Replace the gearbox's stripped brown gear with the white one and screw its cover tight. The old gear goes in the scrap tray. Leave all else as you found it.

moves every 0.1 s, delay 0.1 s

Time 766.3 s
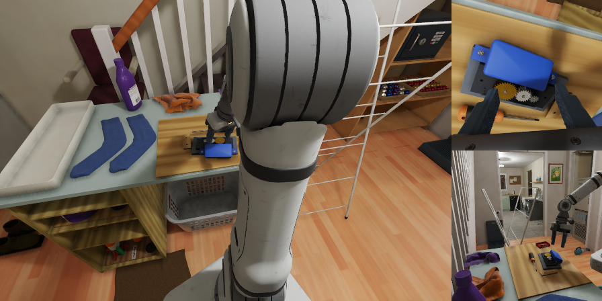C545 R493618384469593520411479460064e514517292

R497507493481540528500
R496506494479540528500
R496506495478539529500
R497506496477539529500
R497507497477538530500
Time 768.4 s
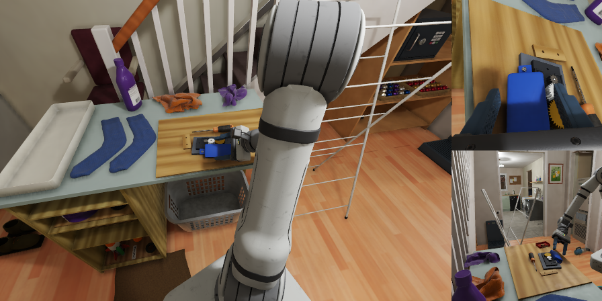C545 R492628382423553535498444583061e523521310

R500504503
R500504503
R500504502
R500504502
R500504503
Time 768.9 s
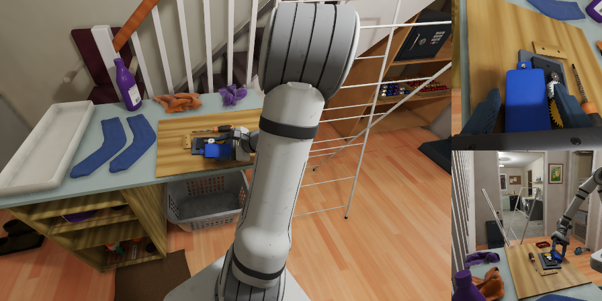C545 R492630384423553535498444583061e524522312

R500504503
R500504503
R500504503
R500504503
hold
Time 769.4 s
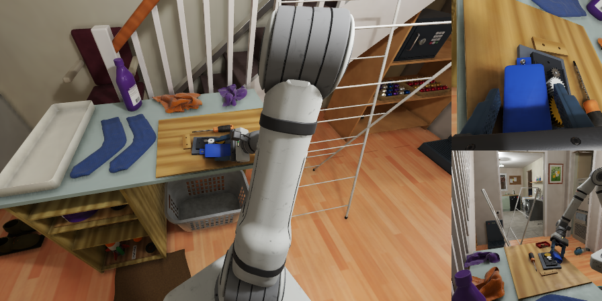C545 R492632385423553535498444583061e524523315

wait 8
R500499500500500500497
hold
hold
R500500500500500500497
hold
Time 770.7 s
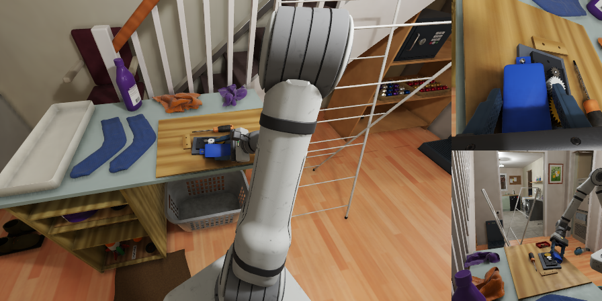C545 R492632385423553535498444583055e524523315

R500500500500500500497
hold
R500500500500500500497
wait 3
R500499499
R500497499
